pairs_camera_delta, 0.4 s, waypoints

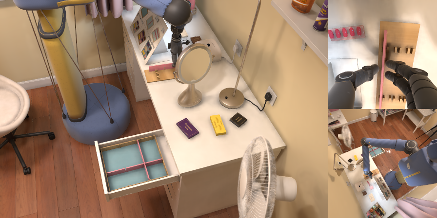R 70 -299 2009, -2 64 77, 23 75 -62, 15, tips 0 -20 177, 15 18 178, -15 17 178. Base. Camera 1558, 2 -63 -77

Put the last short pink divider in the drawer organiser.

position x=+0 y=+8 z=+9 rotation rx=+0.2 ry=+0.2 rz=-0.1 grip=+1 thumb thumb_x=+0 thumb_y=+0 thumb_z=+0 index index_x=+0 index_y=+0 index_z=+0 middle middle_x=+0 middle_y=+0 middle_z=+0 | base forward=+0 left=+0 turn_left=+0.0
